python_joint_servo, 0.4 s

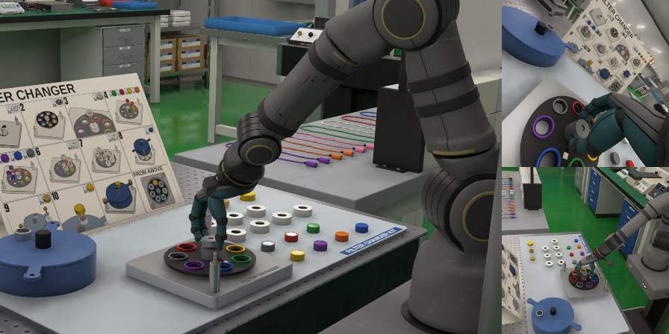R joints -48 14 -41 127 -40 11 65, 476 33 76, 0 0 -100, 96 -29 0, 36, tips 12 15 104, 20 64 105, 6 64 105. Torso joints 501. Base. Camera -357 995 537, 60 -76 -26, -78 -63 4
arm.servo_j([-0.845, 0.247, -0.719, 2.221, -0.690, 0.195, 1.132])
arm.gripper.move(0.036)
arm.move_thumb(0.012, 0.015, 0.104)
arm.move_index(0.020, 0.064, 0.105)
arm.move_middle(0.006, 0.064, 0.105)
torso.move(0.501)
base.move(0.000, 0.000, 0.000)

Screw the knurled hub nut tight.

arm.servo_j([-0.825, 0.244, -0.705, 2.220, -0.677, 0.195, 1.112])
arm.gripper.move(0.024)
arm.move_thumb(0.013, 0.022, 0.104)
arm.move_index(0.020, 0.058, 0.105)
arm.move_middle(0.006, 0.056, 0.105)
